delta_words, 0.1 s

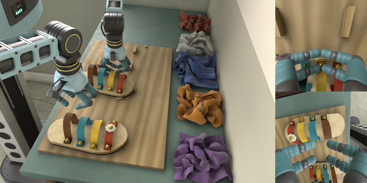R -161 522 485, 0 100 -1, -95 0 31, 20, tips 19 -18 109, 19 18 109, -19 18 109, -19 -18 109. L -66 631 775, 1 100 -1, 99 -1 -15, 0, tips 18 6 109, 19 -7 108, -19 -8 108, -19 9 108. Base. Camera 663, 3 69 72, 100 -4 0

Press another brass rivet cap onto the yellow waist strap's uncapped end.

R right 1 tipaway 0 close 1t500500500i500500500m500499500r500501500 L down 16 away 1 tipaway 0 open 1t500499499i500502500m500503500r500496499 B500500500
